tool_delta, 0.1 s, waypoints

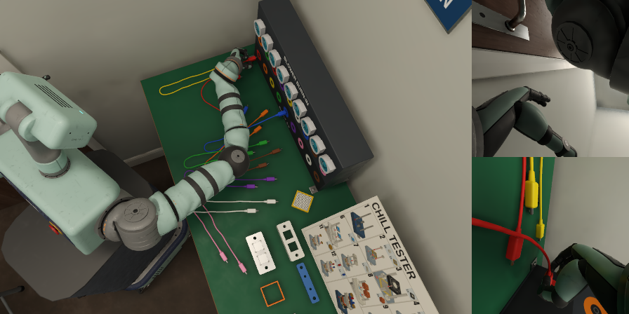R 52 1031 708, 75 59 29, -36 0 93, 3, tips 16 27 90, 15 48 90, 5 36 59. L -520 874 485, 69 -72 5, 62 55 -56, 81, tips 13 10 103, 18 -89 104, 3 -90 105. Base. Camera 1875, 0 95 31, 100 0 0

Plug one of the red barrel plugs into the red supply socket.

R500500500500500500497t502522487i505480486m500500497 L500500499500500500500t500500500i500500500m500500500 B500500500
